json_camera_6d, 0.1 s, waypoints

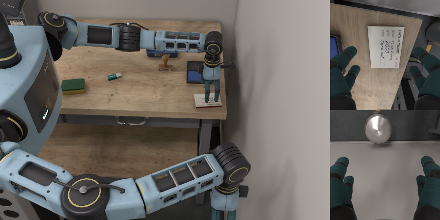R 144 265 928, 2 69 72, 7 -72 69, 112, tips 19 -66 131, 19 66 131, -19 66 131, -19 -66 131. L 175 -81 1421, 2 69 72, 7 72 -69, 90, tips 19 53 131, 19 -53 131, -19 -53 131, -19 53 131. Camera 1858, -2 -69 -72
{"right": {"position": [0.144, 0.265, 0.928], "rotation": [-0.998, -0.035, 0.061, 0.067, -0.721, 0.690], "gripper": 0.112, "thumb": [0.019, -0.066, 0.131], "index": [0.019, 0.066, 0.131], "middle": [-0.019, 0.066, 0.131], "ring": [-0.019, -0.066, 0.131]}, "left": {"position": [0.175, -0.081, 1.421], "rotation": [0.997, -0.063, 0.039, 0.072, 0.721, -0.690], "gripper": 0.090, "thumb": [0.019, 0.053, 0.131], "index": [0.019, -0.053, 0.131], "middle": [-0.019, -0.053, 0.131], "ring": [-0.019, 0.053, 0.131]}}

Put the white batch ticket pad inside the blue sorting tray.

{"right": {"position": [0.143, 0.264, 0.927], "rotation": [-0.998, -0.034, 0.061, 0.067, -0.721, 0.690], "gripper": 0.112, "thumb": [0.019, -0.066, 0.131], "index": [0.019, 0.066, 0.131], "middle": [-0.019, 0.066, 0.131], "ring": [-0.019, -0.066, 0.131]}, "left": {"position": [0.175, -0.078, 1.423], "rotation": [0.998, -0.062, 0.032, 0.067, 0.721, -0.690], "gripper": 0.090, "thumb": [0.019, 0.053, 0.131], "index": [0.019, -0.053, 0.131], "middle": [-0.019, -0.054, 0.131], "ring": [-0.019, 0.053, 0.131]}}
